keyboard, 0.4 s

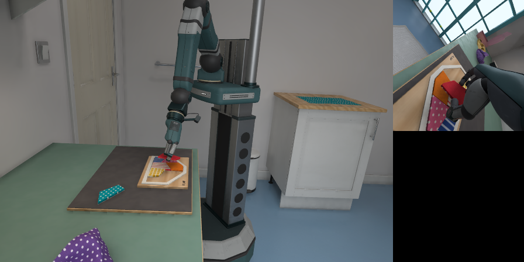R -85 381 888, -24 97 2, 0 2 -100, 23, tips 17 20 107, 18 72 108, 6 44 63. Base. Camera 434, 1 29 96, 100 -5 0

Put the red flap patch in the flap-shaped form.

> d9 f13 s44 q2 x15
